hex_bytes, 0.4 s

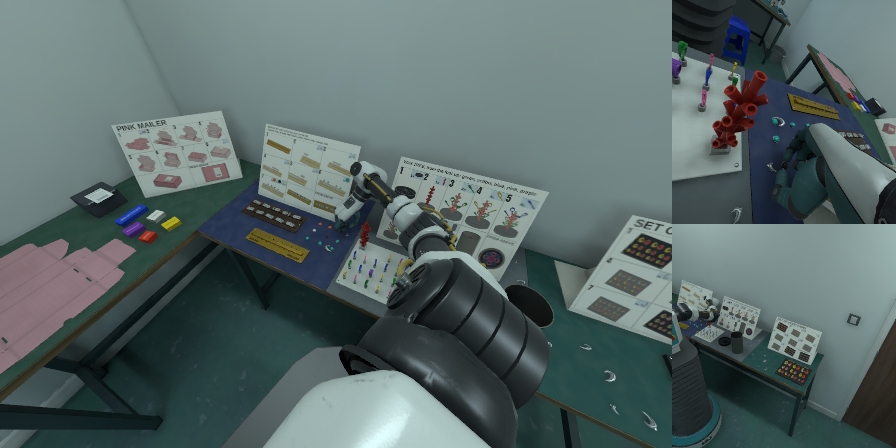R 42 642 562, -1 100 0, -88 0 -47, 5, tips 18 33 107, 18 61 108, 6 43 74, -10 40 66, -22 39 60. Base. Head -48 47. Camera 664, 0 74 68, 100 0 0

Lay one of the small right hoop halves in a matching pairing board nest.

7F68098FE80C81378EF2A800800800800800800800800800800800800800800800800800800800800
